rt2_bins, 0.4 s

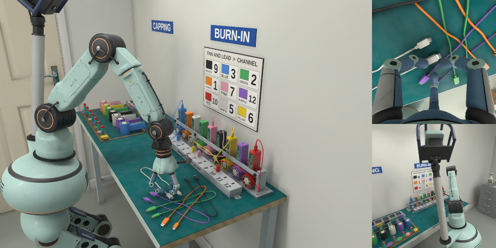R 276 -386 25, 2 -14 -99, -78 -63 8, 26, tips 0 -21 133, 19 11 133, -18 11 133. Base. Camera -139 -1259 683, 46 81 -37, 87 -50 -1

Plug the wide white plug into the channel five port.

0 131 127 112 128 128 132 207 128 128 128 128 128 128 128 128 128 128 128 128
